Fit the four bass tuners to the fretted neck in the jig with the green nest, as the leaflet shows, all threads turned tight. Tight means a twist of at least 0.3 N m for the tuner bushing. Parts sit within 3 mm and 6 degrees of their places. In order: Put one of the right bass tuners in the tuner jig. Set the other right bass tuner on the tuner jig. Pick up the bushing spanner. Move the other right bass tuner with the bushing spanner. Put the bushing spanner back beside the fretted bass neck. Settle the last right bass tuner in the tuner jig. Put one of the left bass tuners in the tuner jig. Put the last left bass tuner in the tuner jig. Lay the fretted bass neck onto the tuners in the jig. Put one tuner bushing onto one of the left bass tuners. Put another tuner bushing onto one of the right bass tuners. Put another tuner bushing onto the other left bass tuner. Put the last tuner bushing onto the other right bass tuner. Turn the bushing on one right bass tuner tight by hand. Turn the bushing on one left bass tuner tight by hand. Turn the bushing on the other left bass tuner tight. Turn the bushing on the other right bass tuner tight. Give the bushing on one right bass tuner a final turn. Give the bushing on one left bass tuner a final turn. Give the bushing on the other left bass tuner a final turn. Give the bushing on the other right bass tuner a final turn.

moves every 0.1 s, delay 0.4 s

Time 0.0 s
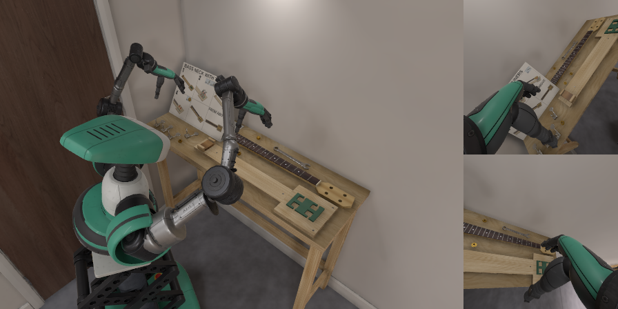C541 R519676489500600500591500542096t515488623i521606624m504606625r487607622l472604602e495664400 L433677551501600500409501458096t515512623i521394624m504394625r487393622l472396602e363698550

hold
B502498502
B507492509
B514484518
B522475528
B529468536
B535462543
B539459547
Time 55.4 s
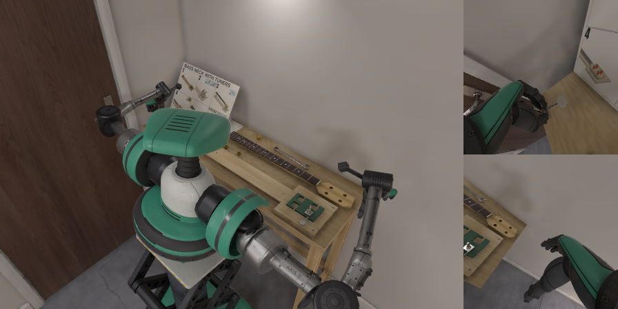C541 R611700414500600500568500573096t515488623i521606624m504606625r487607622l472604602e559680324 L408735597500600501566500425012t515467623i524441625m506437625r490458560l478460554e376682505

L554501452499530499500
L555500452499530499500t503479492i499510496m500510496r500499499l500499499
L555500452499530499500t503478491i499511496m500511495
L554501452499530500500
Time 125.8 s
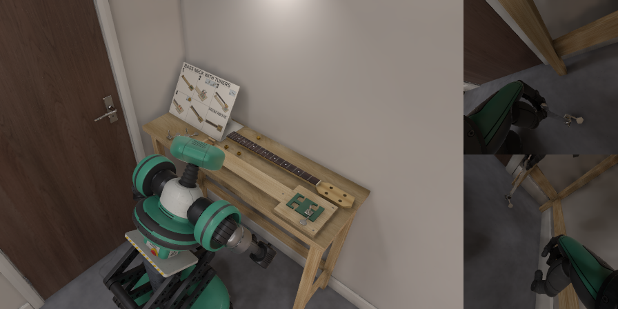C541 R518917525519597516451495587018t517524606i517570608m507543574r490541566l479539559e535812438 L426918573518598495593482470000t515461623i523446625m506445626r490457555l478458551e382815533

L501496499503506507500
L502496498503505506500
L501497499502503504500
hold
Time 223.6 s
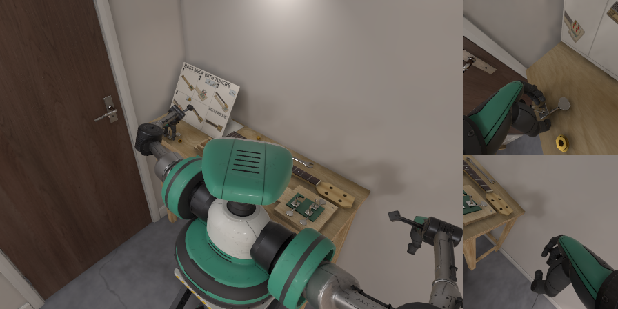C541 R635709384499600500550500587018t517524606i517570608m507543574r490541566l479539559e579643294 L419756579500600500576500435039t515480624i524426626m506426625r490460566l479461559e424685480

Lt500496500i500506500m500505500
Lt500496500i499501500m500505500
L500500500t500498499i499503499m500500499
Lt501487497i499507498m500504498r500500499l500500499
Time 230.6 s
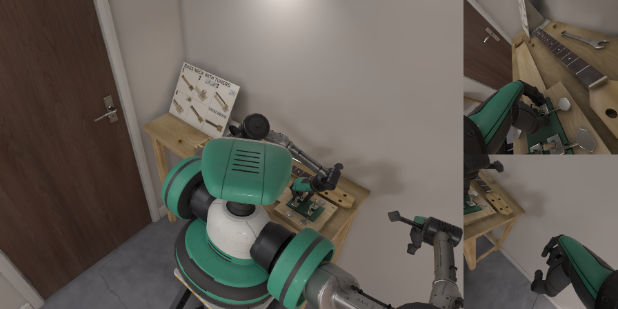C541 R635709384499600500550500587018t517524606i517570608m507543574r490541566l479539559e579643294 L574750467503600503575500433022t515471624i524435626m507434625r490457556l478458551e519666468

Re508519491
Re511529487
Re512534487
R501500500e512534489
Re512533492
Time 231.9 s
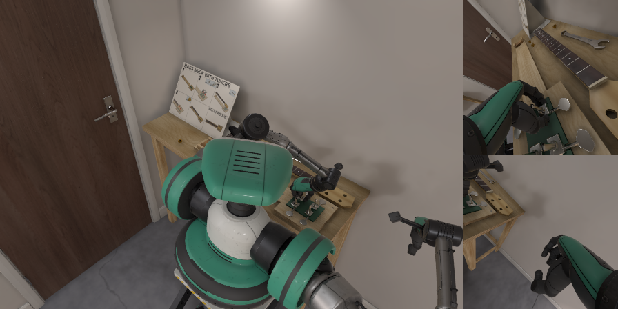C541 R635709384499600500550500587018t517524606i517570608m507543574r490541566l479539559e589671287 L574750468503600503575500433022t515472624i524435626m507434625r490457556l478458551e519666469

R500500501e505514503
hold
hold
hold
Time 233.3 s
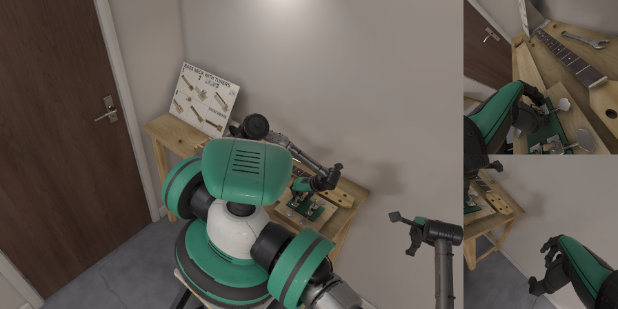C541 R635709384500600500549500587068t518500624i519599626m505567618r490541566l479539559e592681287 L574750468503600503575500433022t515472624i524435626m507434625r490457556l478458551e519666469

R499501503 Lt503474491i498515495
R496504516500501500500 Lt501487497i499507498m499506498
R493508531500502500500 Lt500501500i500499500m500500501
R492510540500503500500 Lm500499500
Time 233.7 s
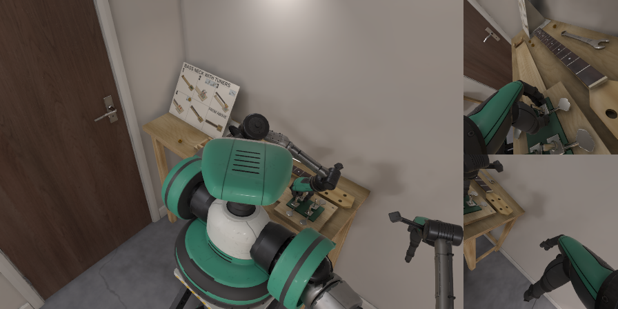C541 R635709384500600500549500587096t515488623i524605625m506606626r490541566l479539559e592681287 L574750468503600503575500433022t515472624i524435626m507434625r490457556l478458551e519666469

R491510541500503500500 Lt500502500i500498500m500498500
R491510540500503500500 Lt500502500i500498500m500497500
R491510540500503500500 L500500501t500503500i500496500m500496500
R491511540500503500500 L500485501t500511500i500490500m500490500r500500503l501502502
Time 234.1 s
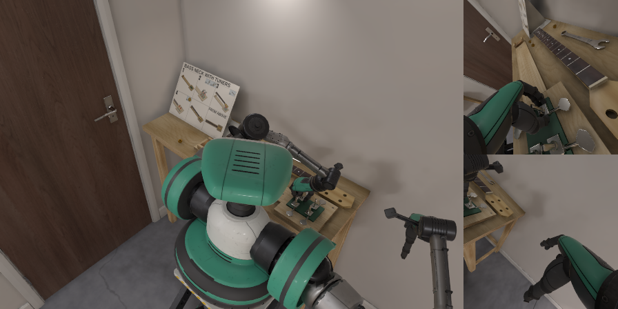C541 R633711392499600500551500586096t515488623i524606624m506607626r490541566l479539559e599681293 L574750468503600503575500433024t515473624i524434626m507434625r490457556l478458551e519666469

R491510540 L499467503500501501500t500518500i500484499m500483500r500500504l500502505
R490510540501502499500 L493458514499507501500t500518500i500483499m500482500r500501504l500501504
R490510539501503499500 L484462528497514502500t500513500i500487500r500502506l500501503
R490510540500503500500e517504540 L476475544497522502500m500495500r500501504e457477524
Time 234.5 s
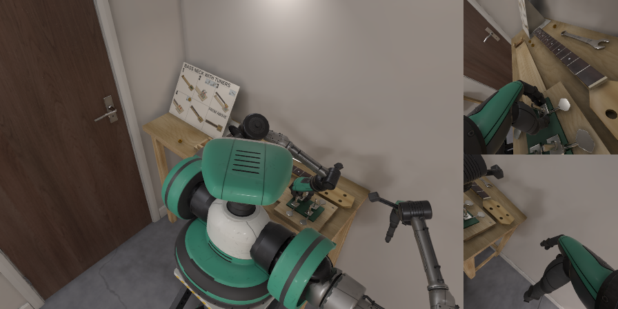C541 R630715408499600500555501584096t515488623i524606624m506607626r490541566l479539559e610683306 L574750468503600503575500433029t515475624i524431626m507430625r490457556l478458551e519665469

R491510540500503500500 L471488555498527502500i500498500l500500502e450483527
R491509540500503499500 L468497560500529502500r500500502l500500502e444487526
R490510539500503499500 L467500559500530501500e438499528
R490510539500503500500 L467501558500530500500l501500502e432513529
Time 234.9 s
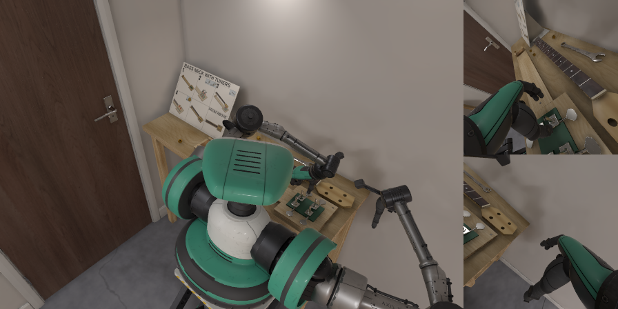C541 R626720424499600500558500582096t515488623i524606624m506607626r490541566l479539559e618685321 L570735475502600501565499424067t515494624i524412625m507411625r490459562l478461556e507655475

R491510540501503500500 L467500558500530500500r500501501e426525527
R491510540 L467500559500530499500l501500502e426530519
R490511539501502500500 L467501560500530499500r500501501l500500501e430530510
R490512538500503500500 L468500560500530499500e437531503
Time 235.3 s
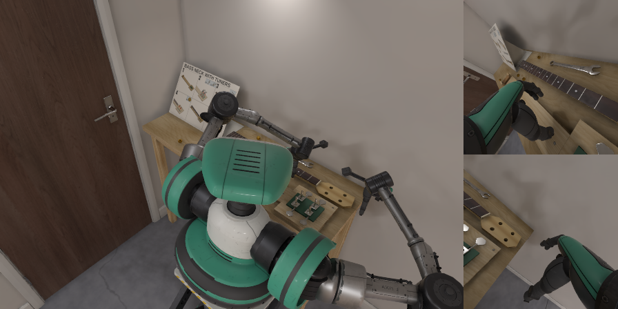C541 R622724442499600499561501579096t515488623i524606624m506607626r490541566l479539559e622687338 L556733501500600499524499403069t515495624i524412625m507411625r490459565l478461558e483655486

R491513538 L468501559500530500500
R492516536501502499500 L467502560501530500500
R492520534501502500500 L468504559500530499500
R493523531501503500500 L471513554500527499500
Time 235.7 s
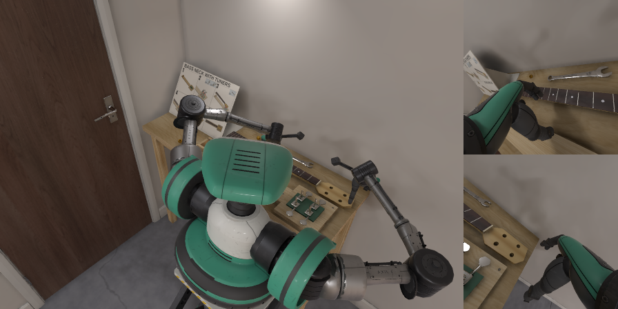C541 R618728456499600500564501577096t515488623i524606624m506607626r490541566l479539559e621689355 L544733522500600499487499401069t515495624i524411625m507411625r490460566l479461559e455666491

R494523527 L475522547500523499500
R497517517 L483520531501515499500
R499508508 L492510516501507499500
L498502504500502499500
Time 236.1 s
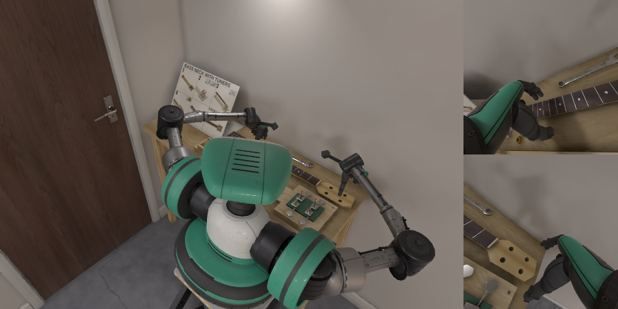C541 R615735471499600500566501575096t515488623i524606624m506607626r490541566l479539559e618692369 L531734545499600499448499415069t515495624i524411625m507411625r490460566l479461560e442674489

hold
R500500499
L500501501500500500500
hold
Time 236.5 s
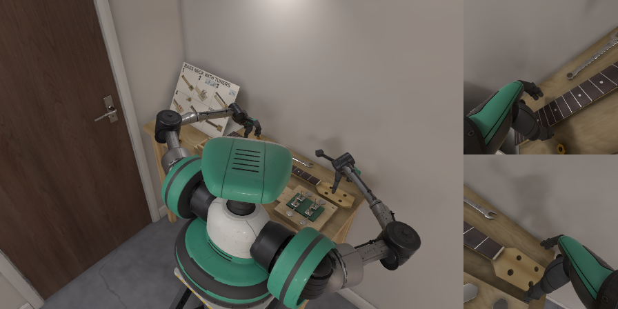C541 R614741477500600500567500574096t515488623i524606624m506607626r490541566l479539559e616694374 L525741557499600500433500426069t515495624i524411625m507411625r490460566l479461560e442677489

hold
hold
R498512497 L502508499501501500500
R497525496499501500500 L504517499e507500503
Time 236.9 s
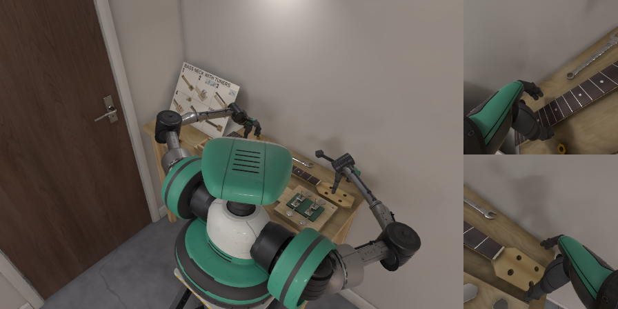C541 R614741477500600500567500574096t515488623i524606624m506607626r490541566l479539559e616694374 L525741557500600500433500426069t515495624i524411625m507411625r490460566l479461560e442677489

R497531496e500510498 L504522499500501500500
R499526498 L503518500
R500521499 L500517500
R500519499 L500514500
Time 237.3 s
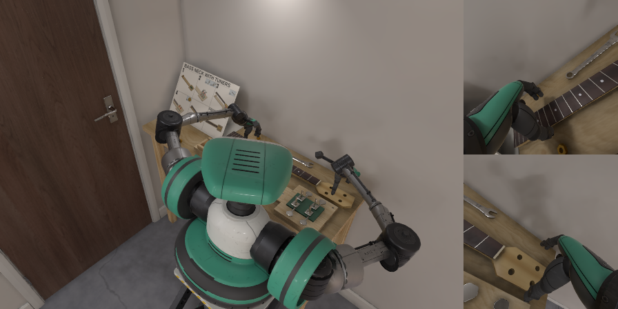C541 R613747476500600500568501574096t515488623i524606624m506607626r490541566l479539559e616696373 L526746556500600500432500426069t515495624i524411625m507411625r490460566l479461560e443677490

R500514499 L500511500
R499514498 L500509500
R499515498500500499500 L500505500
R499514498
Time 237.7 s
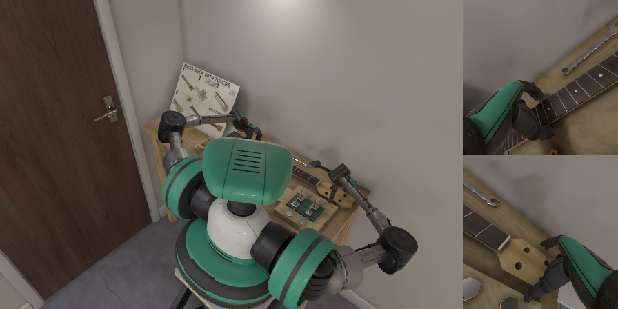C541 R613754476500600500568500573096t515487623i524606624m506607626r490541566l479539559e615699373 L526751557500600500432500427069t515495624i524411625m507411625r490460566l479461560e445679491

Rt501503501
Rt502504502
hold
Rt502505502
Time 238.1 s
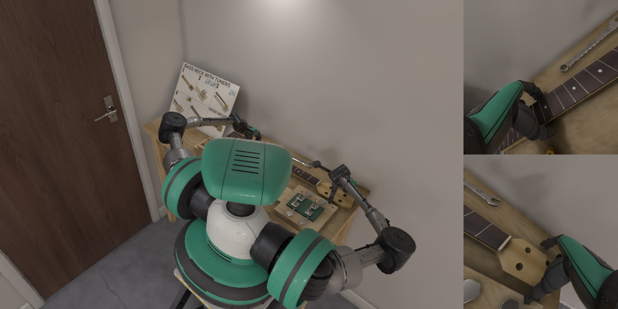C541 R613755476498600499568502573096t514485622i524606624m506607626r490541566l479539559e615700374 L526754556500600500432500427069t515495624i524411625m507411625r490460566l479461560e445679491

hold
Rt503505502
L501500501
Rt503506502 L502501501
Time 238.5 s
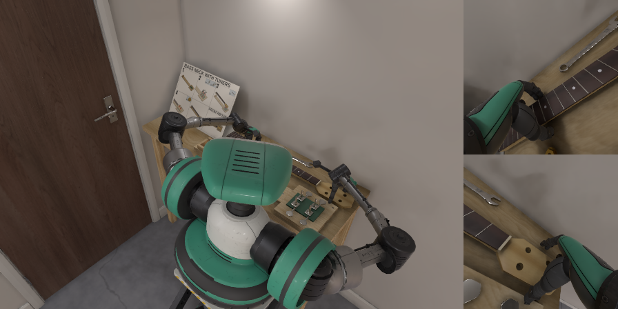C541 R613755476498600498568503573096t514486622i524606624m506607626r490541566l479539559e615700374 L526754556500600500432500427069t515495624i524411625m507411625r490460566l479461560e445679491

L502501501
Rt503506502
Rt504506502 L501500501
Rt504507502
hold
R499509497t501508502i500495501m500495499 Lt500494500i500506500m499505500
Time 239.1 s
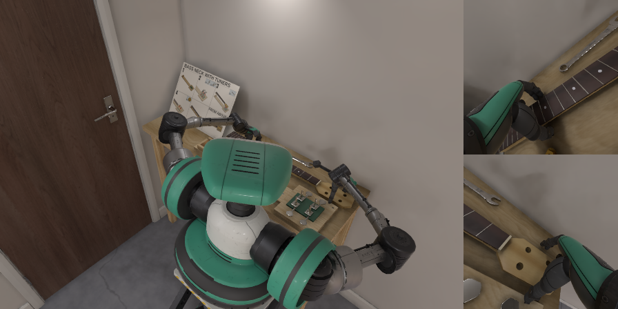C541 R613755476498600498568503573096t514486622i524606624m506607626r490541566l479539559e615700374 L526754556500600500432500427069t515495624i524411625m507411625r490460566l479461560e445680491

R497502496t501512502 L500499500
R497499497 Li500506500m500505500
R499499498i500495500m500494500 Lt500495500i500506500m500505500
Rt501509501i500495500m500494500 Lt500496500i500506500m500505500
Rt500507501i500495500m500494501 Lt500496500i500505500m500505500
Rt500507501i500495500m500494501 L500500500t500496500i500505500m500505500
